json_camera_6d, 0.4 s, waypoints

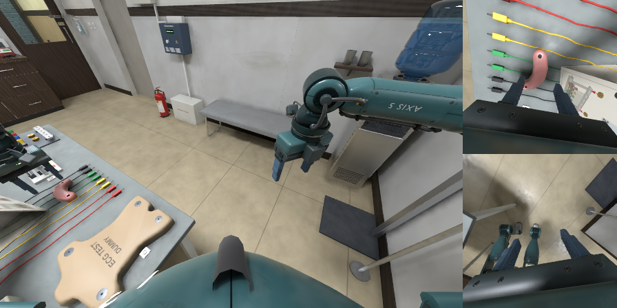R 157 45 406, 0 74 67, 94 -22 25, 80. L -623 98 519, 0 74 67, -48 59 -65, 58. Base. Head 0 42. Camera 498, 0 -74 -67
{"right": {"position": [0.157, 0.045, 0.406], "rotation": [-0.334, -0.636, 0.696, 0.943, -0.223, 0.248], "gripper": 0.080}, "left": {"position": [-0.623, 0.098, 0.519], "rotation": [0.876, 0.325, -0.356, -0.482, 0.587, -0.651], "gripper": 0.058}, "base": [0.000, 0.000, 0.000], "head": [-0.001, 0.733]}

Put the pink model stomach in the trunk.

{"right": {"position": [0.157, 0.045, 0.406], "rotation": [-0.333, -0.636, 0.695, 0.943, -0.223, 0.248], "gripper": 0.080}, "left": {"position": [-0.617, 0.140, 0.556], "rotation": [0.872, 0.334, -0.359, -0.490, 0.589, -0.643], "gripper": 0.058}, "base": [0.000, 0.000, 0.000], "head": [-0.001, 0.733]}
